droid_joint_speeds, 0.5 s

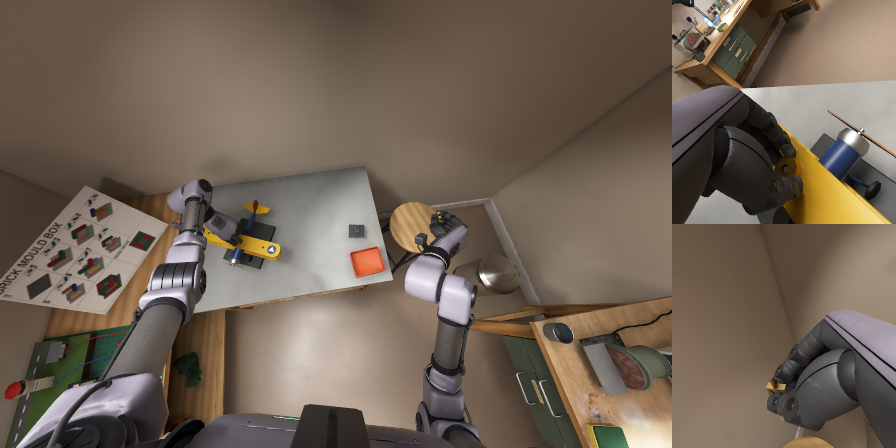R joints -12 3 135 145 62 -88, 483 -262 411, 83 8 -56, 22 -95 20, 1, tips 15 37 124, 21 52 125, 5 53 125, -11 45 120, -28 49 110. L joints 34 23 42 45 -105 -136, 439 421 161, 1 0 -100, 49 87 0, 17, tips 15 -31 124, 22 -62 125, 5 -64 125, -12 -43 56, -28 -40 51. Torso joints 777. Base. Camera 216 5 984, 36 3 -93, 8 -100 0

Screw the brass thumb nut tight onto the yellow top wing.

[0.00, 0.00, 0.00, 0.00, 0.00, 0.00, 1.00, 0.000, 0.000, 0.000, 0.000, 0.000, 0.000, 0.000, 0.000, 0.000, 0.000, 0.000, 0.000, 0.000, 0.000, 0.000, -0.04, 0.02, 0.05, 0.08, 0.03, 0.12, 0.79, 0.000, 0.031, 0.009, 0.001, -0.017, 0.004, 0.000, -0.019, 0.007, 0.000, 0.001, 0.000, 0.000, 0.000, 0.000, 0.000, 0.000, 0.000, 0.000]
